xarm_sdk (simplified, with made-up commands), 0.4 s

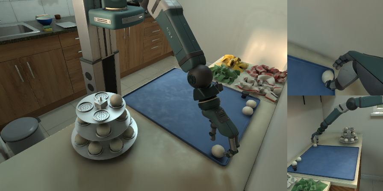R 755 -340 57, 12 4 -99, 82 -56 8, 49, tips 15 15 125, 21 79 126, 4 79 126. Base. Camera 701 -770 494, -40 70 -59, 85 52 3
arm.set_servo_cartesian([755.4, -339.8, 56.5, 175.3, -5.8, 56.0])
arm.set_gripper_position(436)
arm.move_thumb(15.0, 14.7, 125.0)
arm.move_index(20.8, 78.7, 125.5)
arm.move_middle(4.4, 79.1, 125.6)
base.move(0.0, 0.0, 0.0)

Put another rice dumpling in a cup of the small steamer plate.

arm.set_servo_cartesian([756.7, -340.4, 46.1, 175.2, -5.9, 56.0])
arm.set_gripper_position(423)
arm.move_thumb(14.9, 17.7, 124.9)
arm.move_index(20.8, 76.2, 125.6)
arm.move_middle(4.4, 76.6, 125.6)
